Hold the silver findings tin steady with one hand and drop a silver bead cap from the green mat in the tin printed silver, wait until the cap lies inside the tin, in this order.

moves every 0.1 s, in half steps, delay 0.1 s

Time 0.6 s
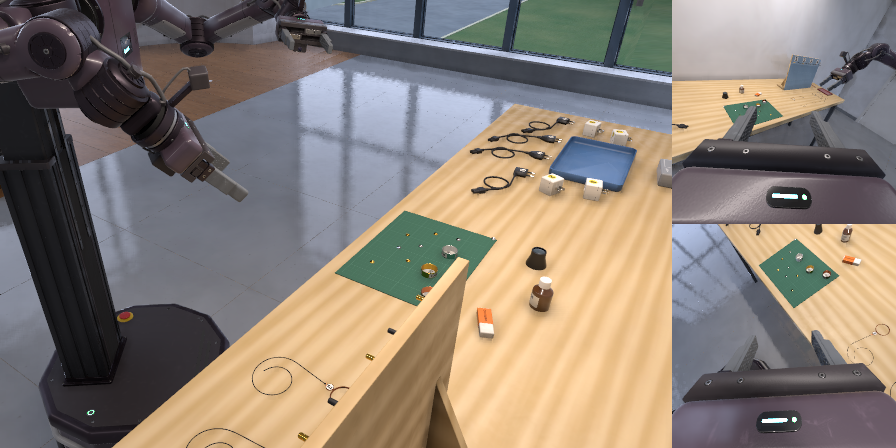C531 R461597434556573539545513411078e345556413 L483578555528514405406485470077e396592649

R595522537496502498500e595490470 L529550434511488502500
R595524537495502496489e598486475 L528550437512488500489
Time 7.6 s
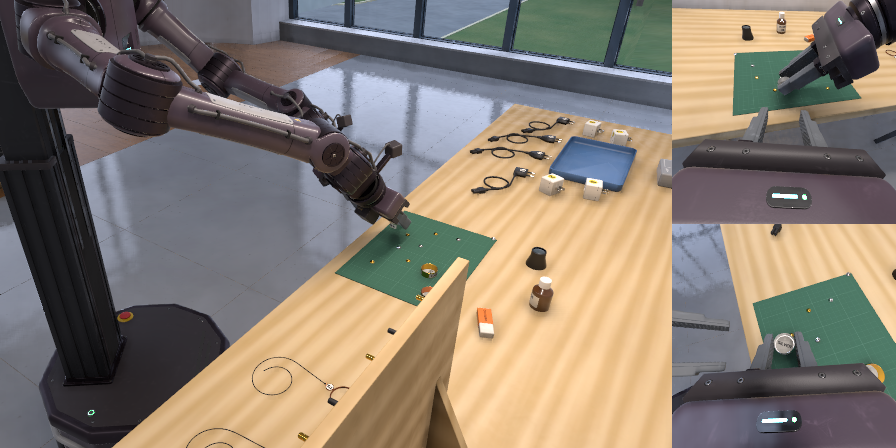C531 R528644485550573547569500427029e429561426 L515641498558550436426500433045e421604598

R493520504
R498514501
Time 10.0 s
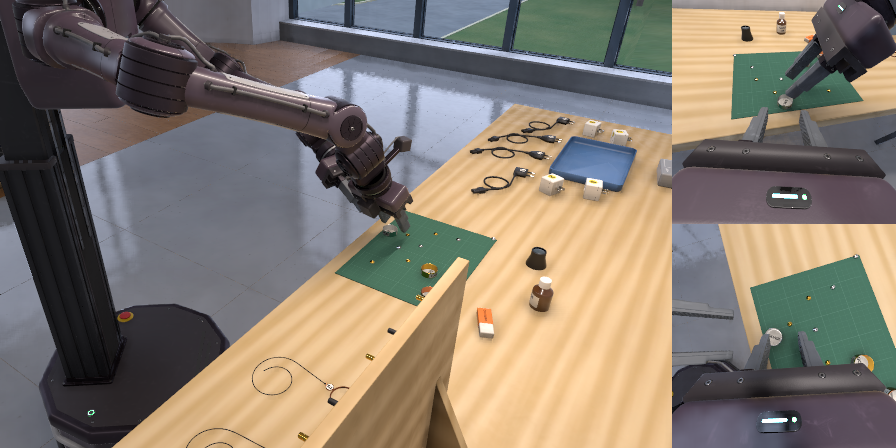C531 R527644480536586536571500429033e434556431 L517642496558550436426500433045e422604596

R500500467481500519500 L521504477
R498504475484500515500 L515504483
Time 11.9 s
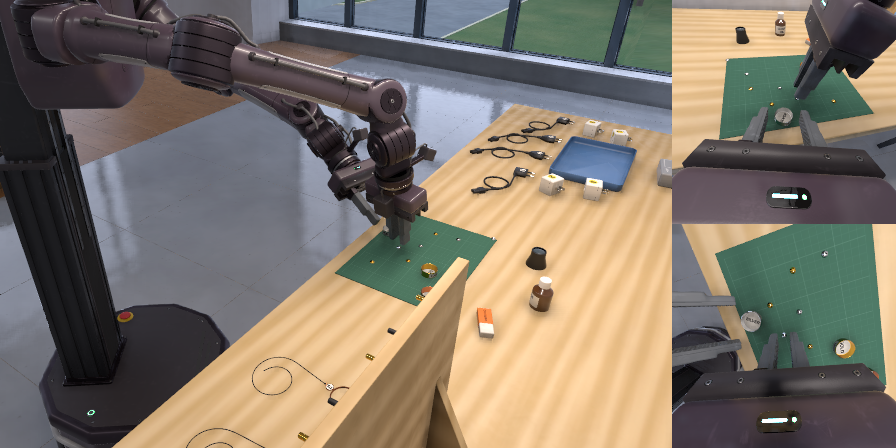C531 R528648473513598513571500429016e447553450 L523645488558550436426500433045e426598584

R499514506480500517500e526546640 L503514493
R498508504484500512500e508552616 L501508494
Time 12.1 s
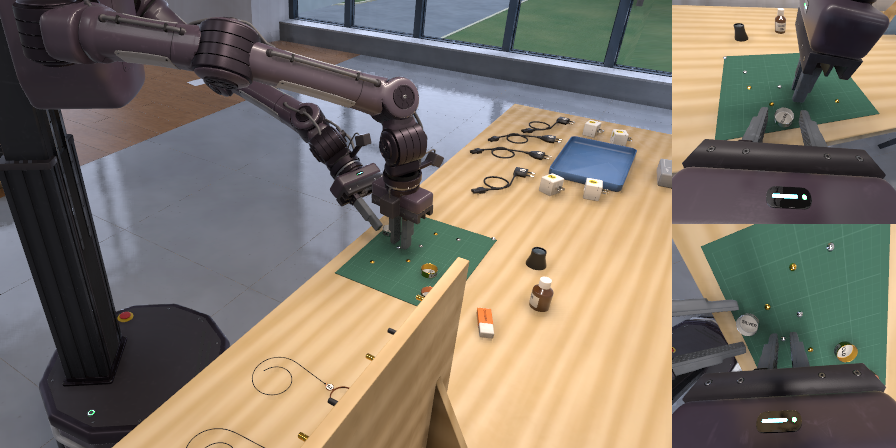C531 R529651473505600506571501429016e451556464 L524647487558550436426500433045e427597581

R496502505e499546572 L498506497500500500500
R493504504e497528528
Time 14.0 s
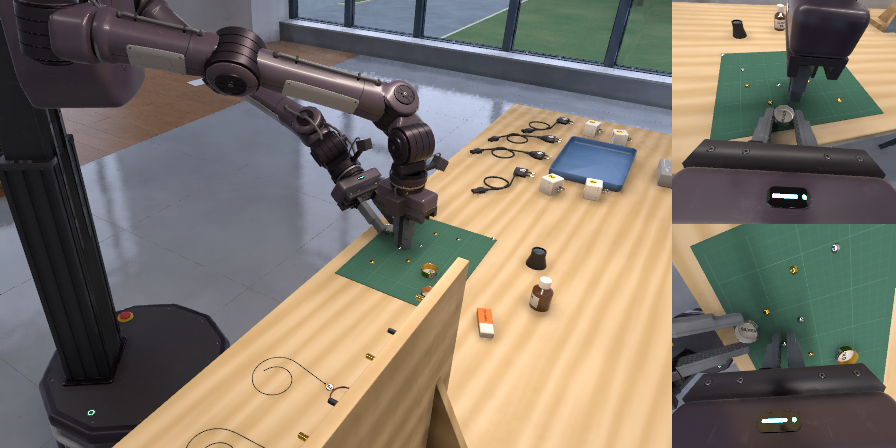C531 R530652474501600501571500429008e452564480 L525649486558550436426500433029e427596578

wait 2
R491496501
R490494499
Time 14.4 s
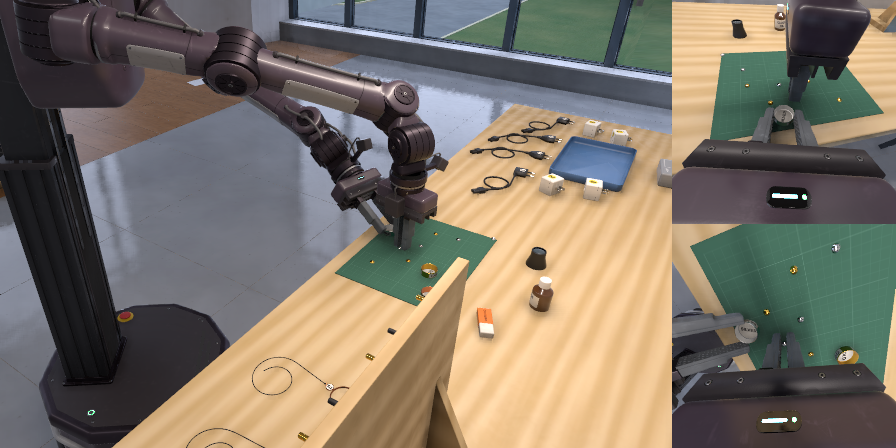C531 R530652474501600501571500429008e452564480 L525649486558550436426500433029e427596578

R491488497506502494500e502478463
R489482498510500489500
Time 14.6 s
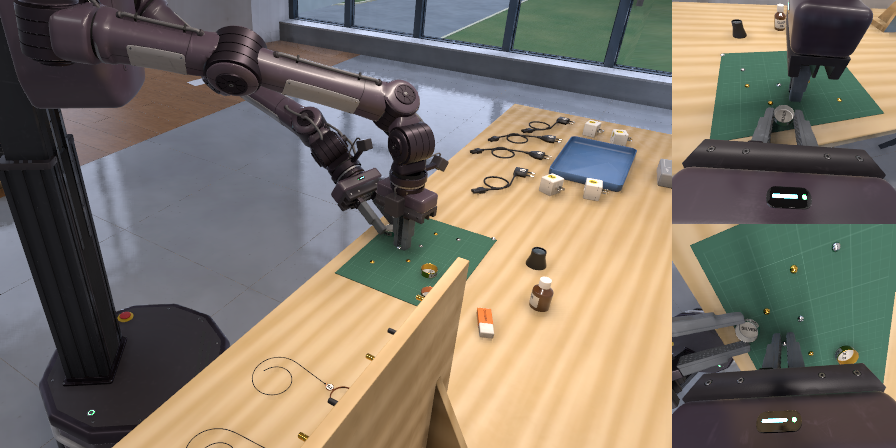C531 R529652474501600501571500429008e452563480 L525649486558550436426500433029e427596578

R491474501513498487500
R492472503515500486500
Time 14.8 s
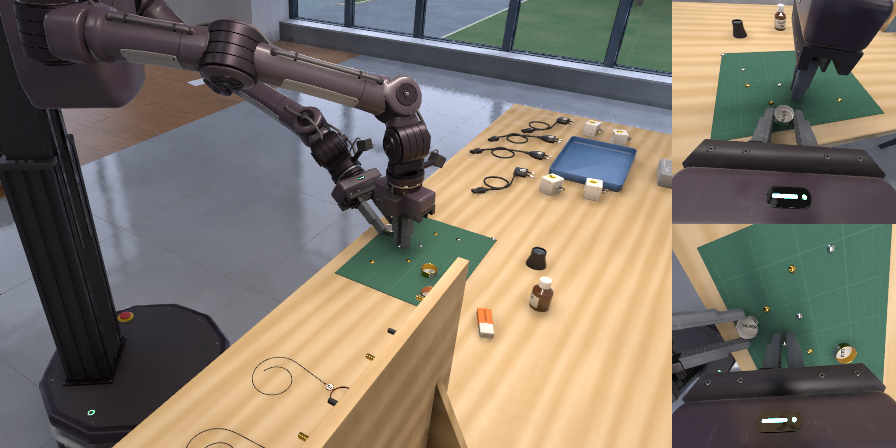C531 R529650473506600506571500429008e452558470 L525649486558550436426500433029e427596578

R493474504515500486500 L497498502
R494484506509500492500
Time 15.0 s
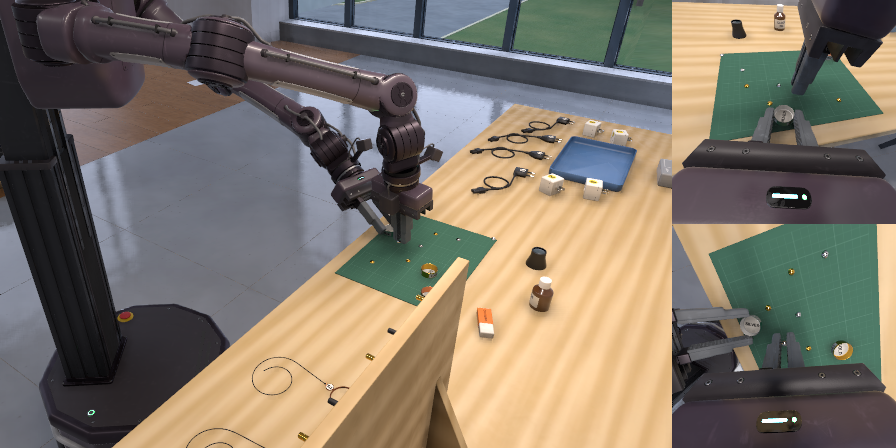C531 R529647473511599511570500429008e450555459 L525649486558550436426500433029e427596578

hold
hold
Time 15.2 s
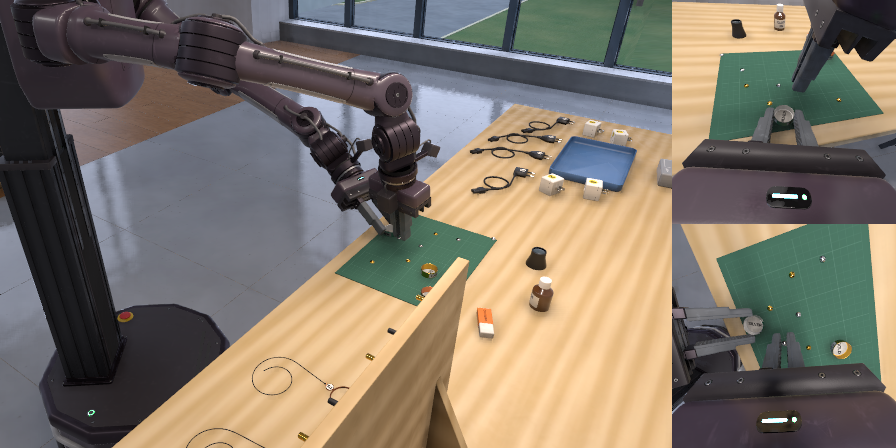C531 R529646474514598514571500429008e448553453 L525649486558550436426500433029e427596578

R494500502500500500500
hold
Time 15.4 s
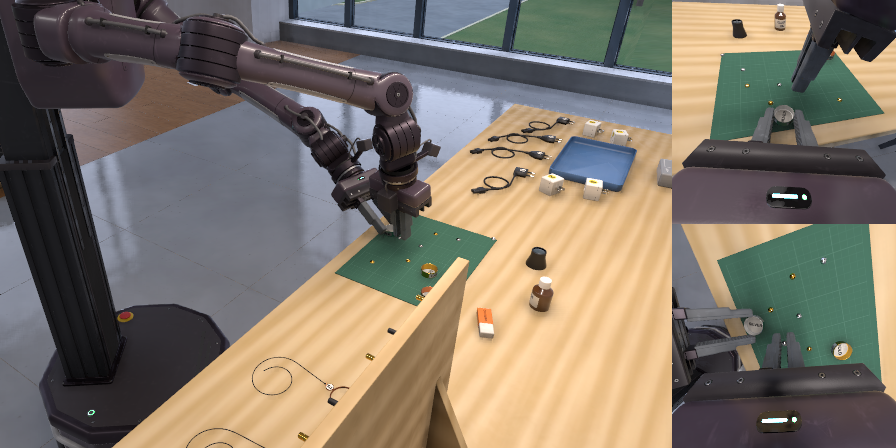C531 R529646474514598514571500429008e448553454 L525649486558550436426500433029e427596578

hold
hold
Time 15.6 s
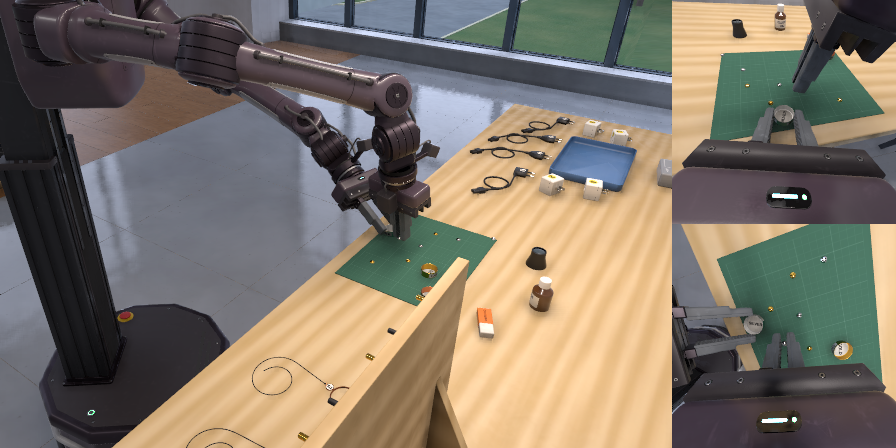C531 R529646474514598514571500429008e448553453 L525649486558550436426500433029e427596578

hold
hold
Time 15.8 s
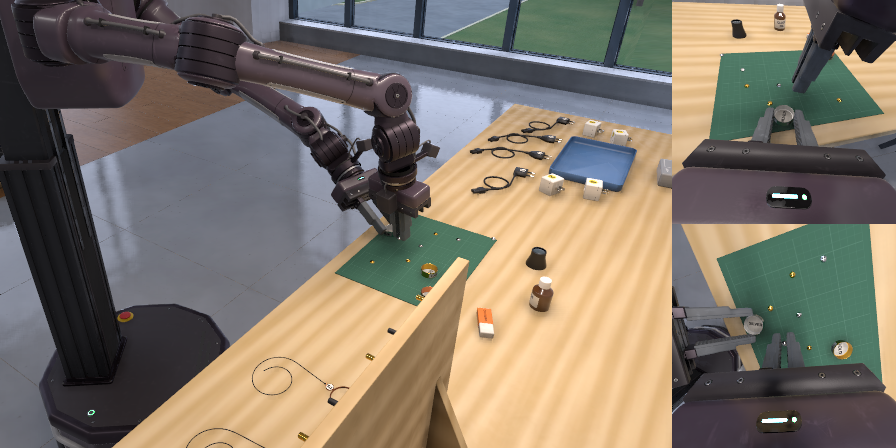C531 R529646474514598514571500429008e448553453 L525649486558550436426500433029e427596578

R494498502
hold
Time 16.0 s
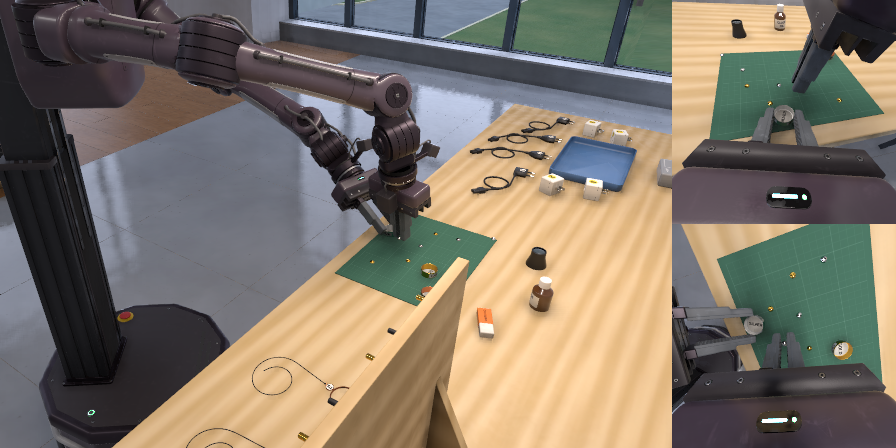C531 R529646474514598514571500429008e448553453 L525649486558550436426500433029e427596578

hold
hold
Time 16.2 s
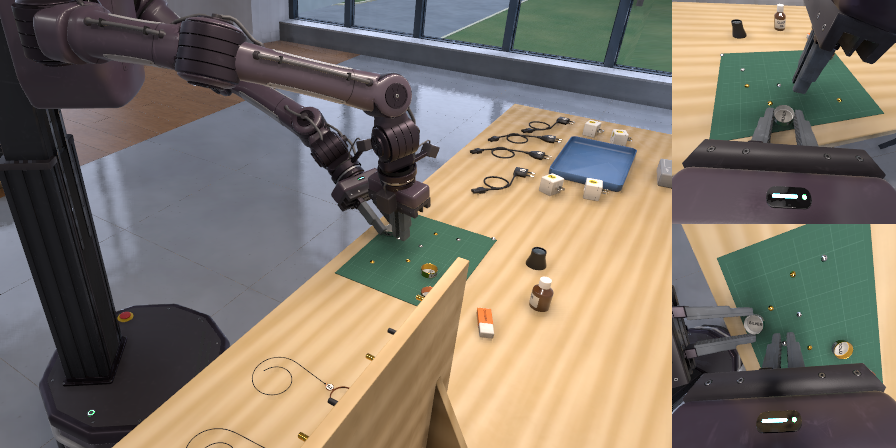C531 R529646474514598514571500429008e448553453 L525649486558550436426500433029e427596578

R498494511506500494500
R499492520513500487500
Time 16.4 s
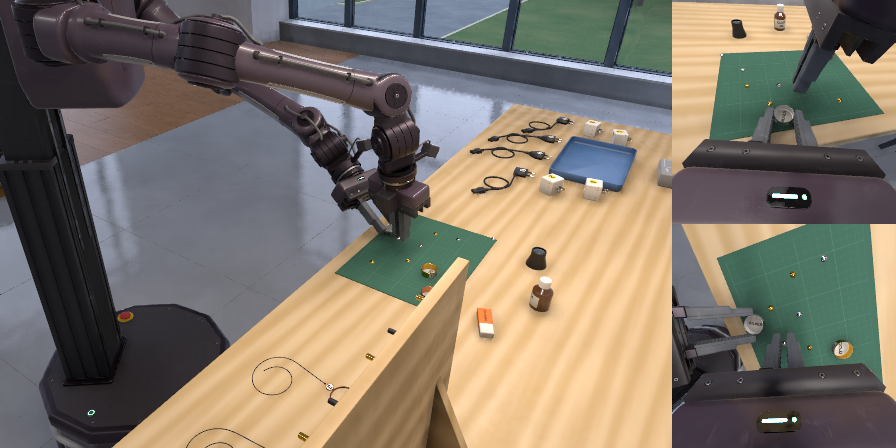C531 R529646474514598514571500429008e448553453 L525649486558550436426500433029e427596578

R494494528519500481500
R489494535521500477500
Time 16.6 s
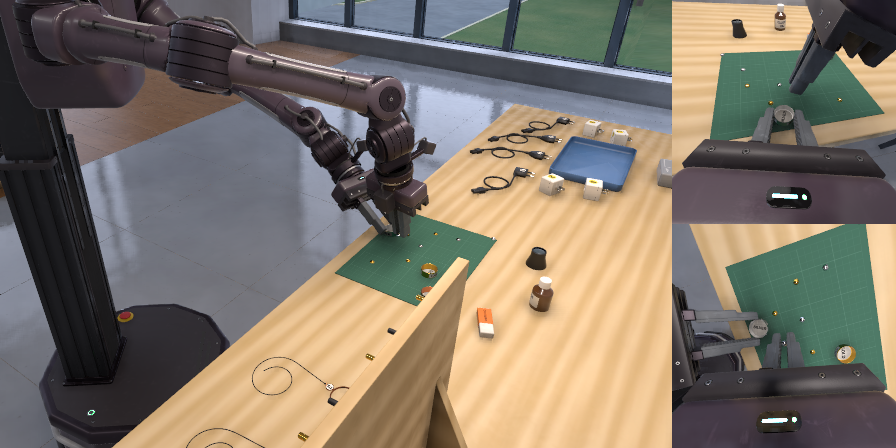C531 R529645476520596520571500429008e446553448 L525649486558550436426500433029e427596578

R486494537524500475500
R485496536524500475500
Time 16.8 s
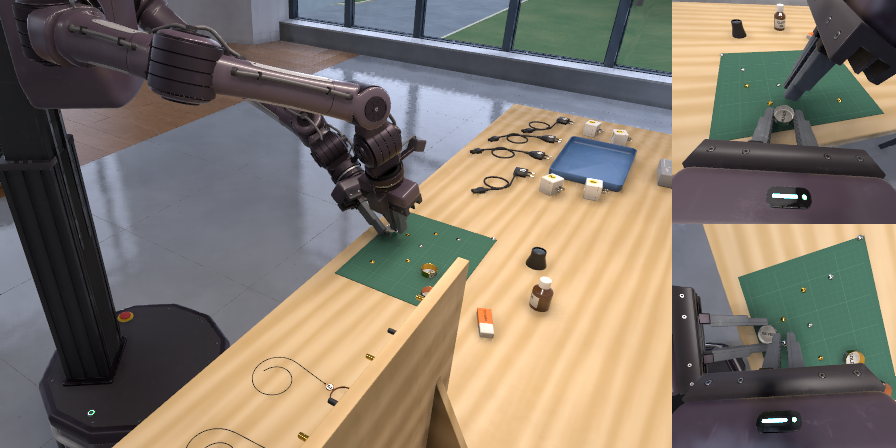C531 R528645480529592528571499429008e442555440 L525649486558550436426500433029e427596578

R485496529522500479500
R488496522518498484500
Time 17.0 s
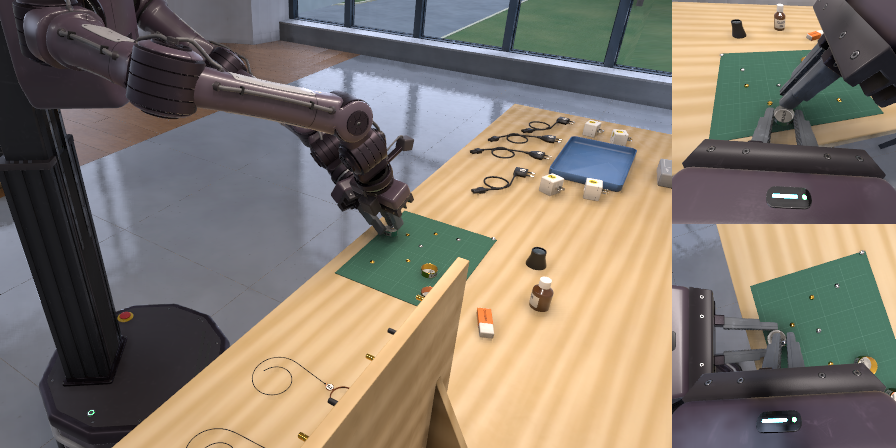C531 R527645484537586536570499429008e436557433 L525649486558550436426500433029e427596578

R491498515512500490500
R494498509506500494506
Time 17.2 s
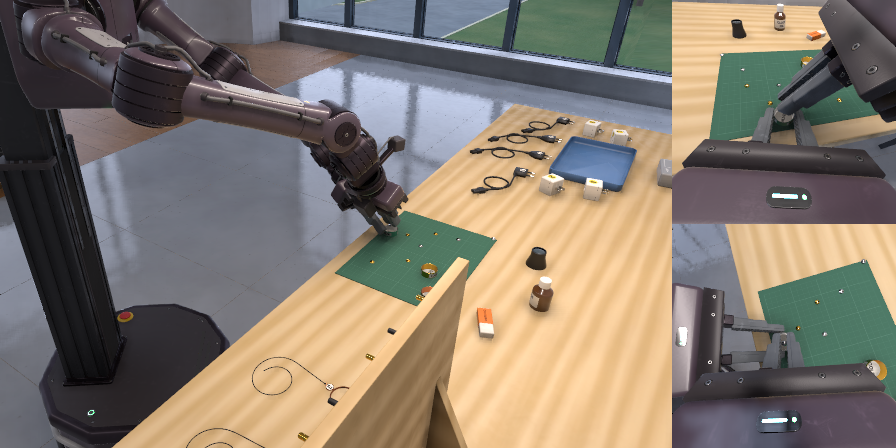C531 R526644486541582541571500429008e433559429 L525649486558550436426500433029e427596578

R496498505502500496500
hold
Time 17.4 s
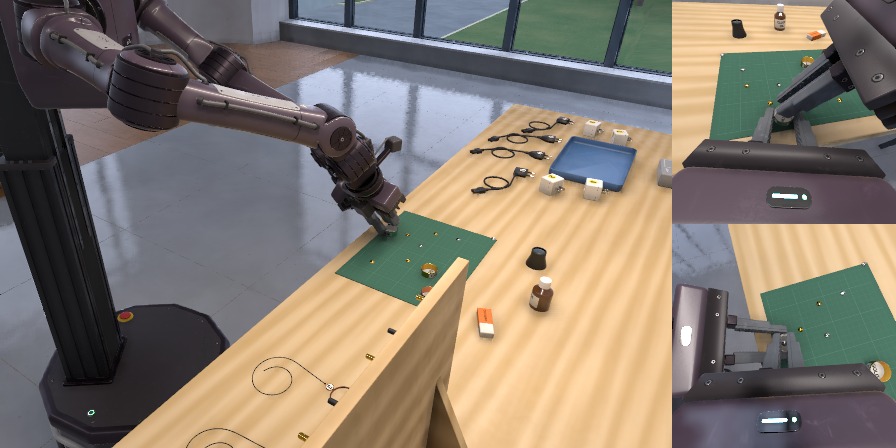C531 R525644486542580542571500429008e432560428 L525649486558550436426500433029e427596578

hold
hold
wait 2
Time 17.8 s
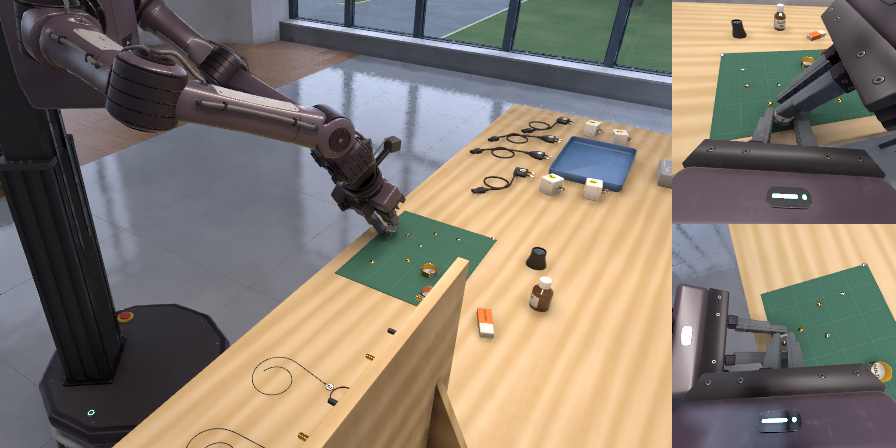C531 R525644486543580542571500429008e431560428 L525649486558550436426500433029e427596578

hold
hold
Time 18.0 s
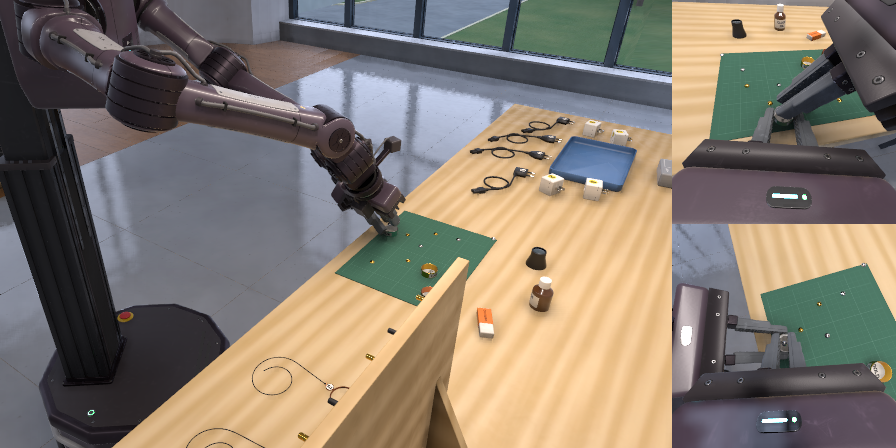C531 R525645486543580542571500429014e431560428 L525649486558550436426500433029e427596578

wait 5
R499498503
hold
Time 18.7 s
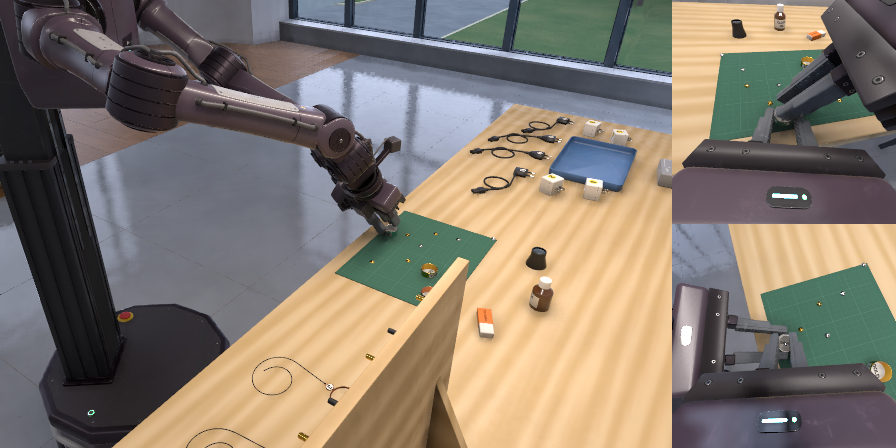C531 R525645486543580542571500429014e431560428 L525649486558550436426500433029e427596578

hold
hold
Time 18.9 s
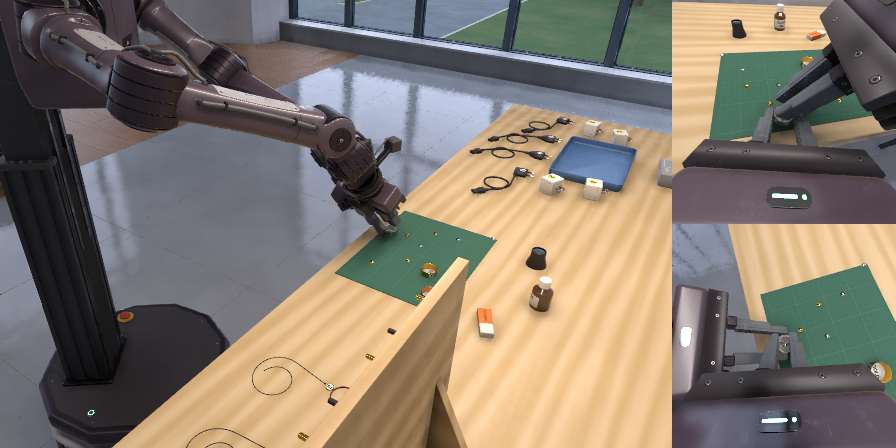C531 R526645487543580542571500429014e431560428 L525649486558550436426500433029e427596578

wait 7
L497496502500500500516
hold
hold
hold
hold
